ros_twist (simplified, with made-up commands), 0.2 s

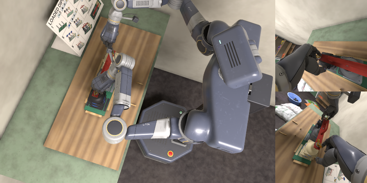R 542 -156 217, 0 1 -100, 9 100 1, 24, tips 15 22 124, 14 78 126, 7 43 74, -10 40 66, -21 39 60. L 515 86 217, 0 1 -100, -72 -70 -1, 24, tips 15 -22 124, 14 -79 126, 6 -43 74, -10 -40 66, -22 -39 60. Base. Camera 325 456 1343, 1 -34 -94, -95 -30 10

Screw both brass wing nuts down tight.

right_twist: {linear: {x: -0.066, y: -0.019, z: 0.003}, angular: {x: 0.00, y: 0.00, z: 0.00}}
right_gripper: {position: 0.020}
right_thumb: {thumb_x: 0.000, thumb_y: 0.000, thumb_z: 0.000}
right_index: {index_x: 0.003, index_y: -0.015, index_z: -0.004}
right_middle: {middle_x: 0.000, middle_y: 0.000, middle_z: 0.000}
right_ring: {ring_x: 0.000, ring_y: 0.000, ring_z: 0.000}
right_little: {little_x: 0.000, little_y: 0.000, little_z: 0.000}
left_twist: {linear: {x: -0.060, y: 0.024, z: 0.000}, angular: {x: 0.00, y: 0.00, z: 0.00}}
left_gripper: {position: 0.020}
left_thumb: {thumb_x: 0.000, thumb_y: 0.000, thumb_z: 0.000}
left_index: {index_x: 0.003, index_y: 0.015, index_z: -0.005}
left_middle: {middle_x: 0.000, middle_y: 0.000, middle_z: 0.000}
left_ring: {ring_x: 0.000, ring_y: 0.000, ring_z: 0.000}
left_little: {little_x: 0.000, little_y: 0.000, little_z: 0.000}
cmd_vel: {linear: {x: 0.000, y: 0.000}, angular: {z: 0.00}}
